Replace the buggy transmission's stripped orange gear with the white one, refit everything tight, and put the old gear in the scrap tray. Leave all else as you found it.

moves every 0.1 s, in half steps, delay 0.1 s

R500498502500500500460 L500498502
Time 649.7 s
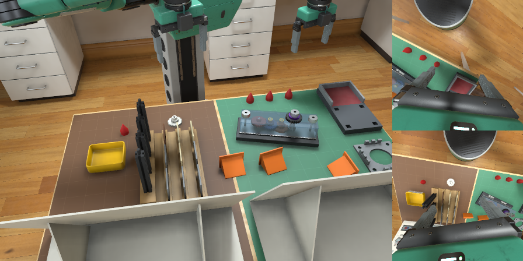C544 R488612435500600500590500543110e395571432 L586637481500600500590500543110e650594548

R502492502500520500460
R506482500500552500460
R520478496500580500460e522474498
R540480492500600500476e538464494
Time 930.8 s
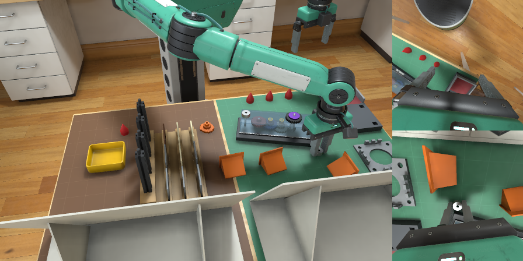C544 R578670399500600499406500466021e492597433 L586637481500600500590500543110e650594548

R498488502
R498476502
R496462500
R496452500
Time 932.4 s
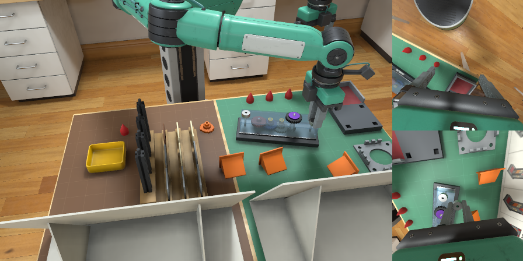C544 R572649407500600500527499404021e482585428 L586637481500600500590500543110e650594548

R478480526500388502500
R478482526502388502500
R478488528502388500500
R476496526502388500500
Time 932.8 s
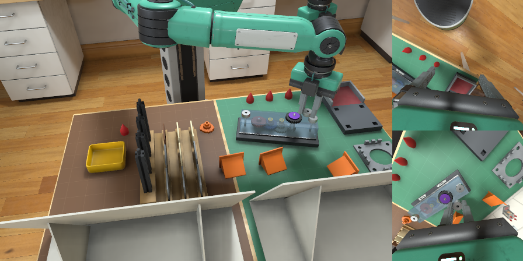C544 R568645412500600500588500452021e476584425 L586637481500600500590500543110e650594548

R476502528500388500500e480504492
R478508526500388500500e484504494
R482514520500388500500
R488516514500390502500
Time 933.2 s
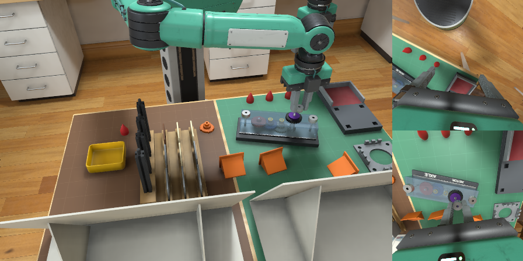C544 R564646417501600500595500531021e471584424 L586637481500600500590500543110e650594548

R492512506500402502500
R496506504500420500500
R496502502500452500500
hold
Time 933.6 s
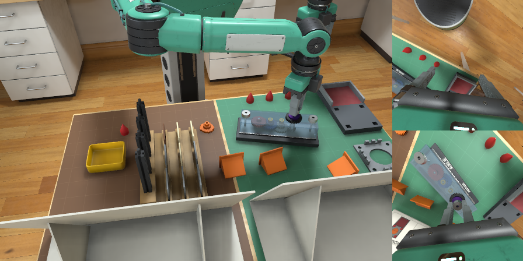C544 R563649418500600500558500582021e470587423 L586637481500600500590500543110e650595548

R498498502500496500500
hold
hold
R496500500500490500500
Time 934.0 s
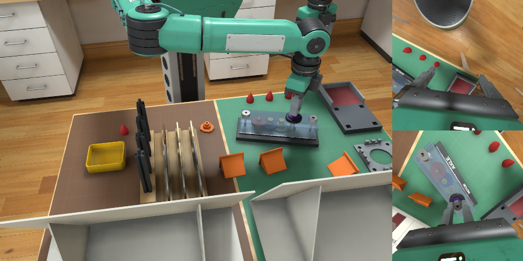C544 R563649418500600500554500584021e470588423 L586637481500600500590500543110e650595548

R496502500500478500500
R496504500500472500500
R498504500500474498500
R498504500500484498500
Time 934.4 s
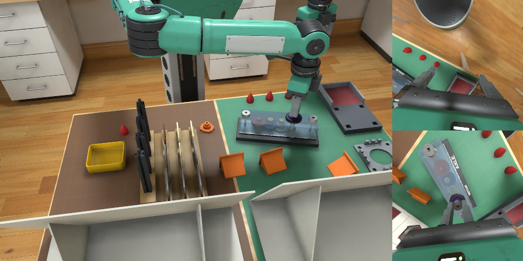C544 R563650418500600500541500591021e470588423 L586637481500600500590500543110e650595548

R496504500500500500500
R496502502500542500500
R496502502500584500500
R496502502500606500500
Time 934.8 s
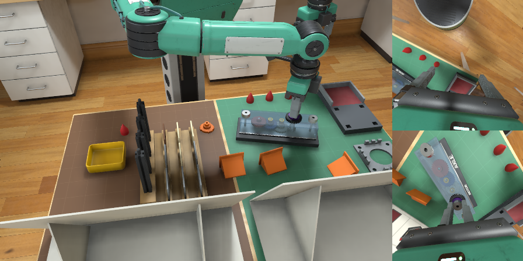C544 R563650418501600500554500584021e469589423 L586637481500600500590500543110e650595548

R496500502500610500500e506492502
R496500502500612500500
R496500502500612500500
R496500502500610500500
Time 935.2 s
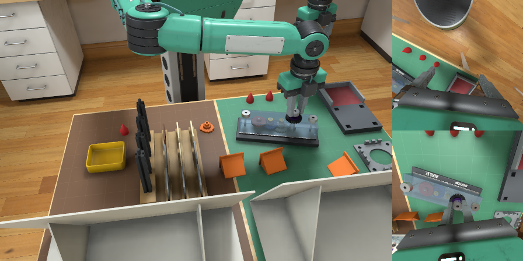C544 R563650418500600500598500522021e470587423 L586637481500600500590500543110e650594548

R496500502500610500500
R496500502500610500500
R496500502500610500500e504492502
R496500502500610500500
